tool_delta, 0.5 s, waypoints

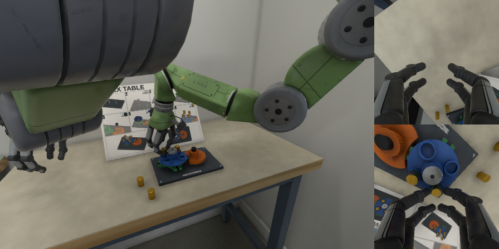R -107 300 547, -18 98 12, -56 -1 -83, 23, tips 18 -19 146, 18 20 146, -18 9 143, -18 -10 143. L -404 261 410, 0 100 0, 14 0 99, 43, tips 18 30 146, 18 -30 146, -18 -30 146, -18 30 146. Base. Camera 1183, -1 37 93, 100 3 0

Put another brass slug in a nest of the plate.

R500500500500500500517t500491500i500508500m500518504r500483504 L500500500500500500501i500500501m500500501r500500501 B500500500
